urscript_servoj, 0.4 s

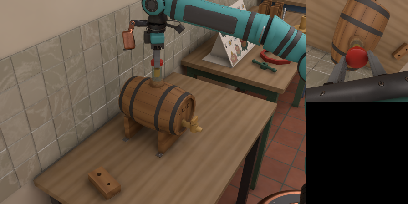R joints -14 10 73 0 97 -28, 727 167 349, 0 0 -100, -67 75 0, 46. Camera 56 1030 898, 52 -65 -56, -78 -62 -1
servoj([-0.2447, 0.1699, 1.2663, 0.0025, 1.6993, -0.4841])
rq_move(149)

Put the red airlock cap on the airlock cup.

servoj([-0.2436, 0.1678, 1.2756, 0.0032, 1.6924, -0.4852])
rq_move(172)
